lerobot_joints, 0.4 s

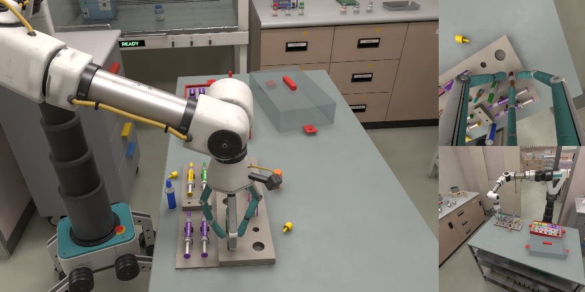R joints 68 97 -91 75 -81 68 -36, 327 -698 53, 0 0 -100, -98 -22 0, 27, tips 0 -20 199, 17 10 199, -17 10 199. Torso joints 462. Base. Camera 151 -1183 629, 26 78 -57, 94 -34 -4
{"j1.pos": 67.8, "j2.pos": 96.6, "j3.pos": -91.0, "j4.pos": 74.6, "j5.pos": -81.4, "j6.pos": 68.4, "j7.pos": -36.3, "grip.pos": 15, "thumb_x.pos": 0.0, "thumb_y.pos": -19.7, "thumb_z.pos": 198.9, "index_x.pos": 17.4, "index_y.pos": 9.6, "index_z.pos": 199.1, "middle_x.pos": -17.3, "middle_y.pos": 10.0, "middle_z.pos": 199.3, "t1.pos": 461.9, "forward.pos": 0.0, "left.pos": 0.0, "turn_left.pos": 0.0}

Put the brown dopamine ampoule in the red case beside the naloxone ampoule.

{"j1.pos": 67.3, "j2.pos": 96.5, "j3.pos": -91.6, "j4.pos": 74.5, "j5.pos": -81.0, "j6.pos": 67.1, "j7.pos": -36.4, "grip.pos": 15, "thumb_x.pos": 0.0, "thumb_y.pos": -19.1, "thumb_z.pos": 198.8, "index_x.pos": 16.4, "index_y.pos": 9.2, "index_z.pos": 199.1, "middle_x.pos": -16.3, "middle_y.pos": 9.6, "middle_z.pos": 199.3, "t1.pos": 461.9, "forward.pos": 0.0, "left.pos": 0.0, "turn_left.pos": 0.0}
